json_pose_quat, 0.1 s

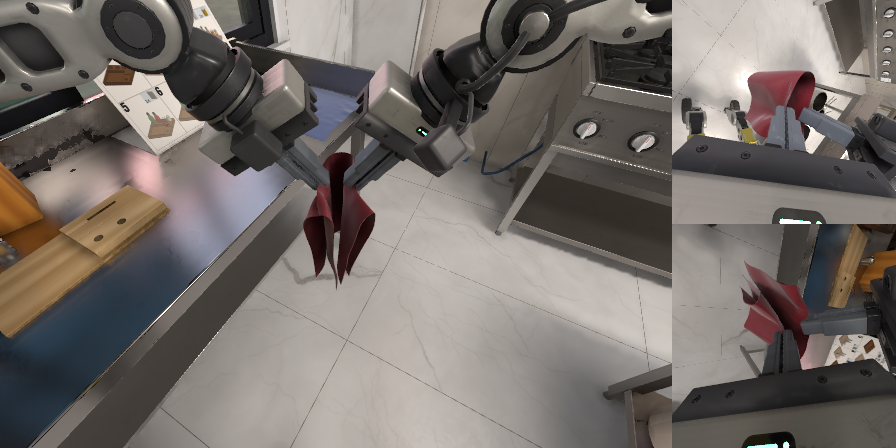R 396 -26 240, 16 54 -83, 0 84 55, 2. L 396 23 241, 15 -54 -83, 0 -84 55, 2. Base. Head 0 49. Camera 116 -1 472, 66 0 -75, 0 -100 0
{"right": {"position": [0.396, -0.026, 0.240], "rotation": [0.075, 0.024, 0.955, 0.285], "gripper": 0.002}, "left": {"position": [0.396, 0.023, 0.241], "rotation": [0.286, 0.955, 0.022, 0.071], "gripper": 0.002}, "base": [0.000, 0.000, 0.000], "head": [0.001, 0.851]}

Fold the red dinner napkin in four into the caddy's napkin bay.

{"right": {"position": [0.397, -0.024, 0.240], "rotation": [0.073, 0.024, 0.956, 0.284], "gripper": 0.001}, "left": {"position": [0.397, 0.025, 0.240], "rotation": [0.287, 0.955, 0.022, 0.070], "gripper": 0.001}, "base": [-0.003, 0.000, -0.003], "head": [0.003, 0.850]}
